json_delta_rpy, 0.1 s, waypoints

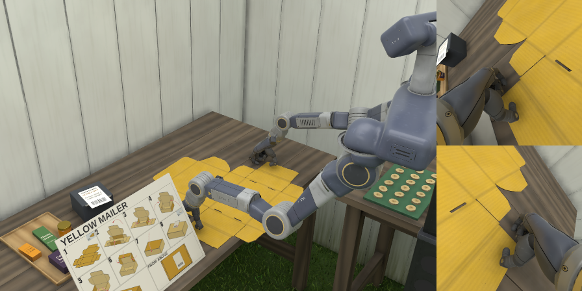R 656 -266 801, -18 -5 -98, 95 24 -18, 28, tips 16 17 107, 16 77 107, 6 44 75, -10 40 66, -22 39 59. L 636 231 801, -18 2 -98, -98 9 18, 28, tips 16 -17 107, 16 -77 107, 6 -44 74, -10 -40 66, -21 -39 60. Base. Camera -271 1228 1904, 54 -68 -50, -78 -62 0

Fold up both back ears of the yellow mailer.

{"right": {"position": {"x": -57.8, "y": -7.6, "z": 0.0}, "rotation": {"roll": -0.1, "pitch": 0.3, "yaw": 0.0}, "thumb": {"thumb_x": 0.0, "thumb_y": -0.1, "thumb_z": -0.1}, "index": {"index_x": 0.1, "index_y": 0.1, "index_z": 0.6}, "middle": {"middle_x": 0.0, "middle_y": 0.0, "middle_z": 0.1}, "ring": {"ring_x": 0.0, "ring_y": 0.1, "ring_z": -0.1}, "little": {"little_x": 0.2, "little_y": 0.0, "little_z": -0.1}}, "left": {"position": {"x": -50.0, "y": -1.4, "z": 0.0}, "rotation": {"roll": 0.3, "pitch": 0.2, "yaw": -0.4}, "thumb": {"thumb_x": 0.0, "thumb_y": 0.1, "thumb_z": 0.0}, "index": {"index_x": 0.1, "index_y": -0.2, "index_z": 0.7}, "middle": {"middle_x": 0.0, "middle_y": 0.0, "middle_z": -0.6}, "ring": {"ring_x": -0.2, "ring_y": 0.7, "ring_z": 0.5}, "little": {"little_x": 0.2, "little_y": 0.0, "little_z": 0.1}}, "base": {"forward": -0.1, "left": -0.2, "turn_left": 0.0}}
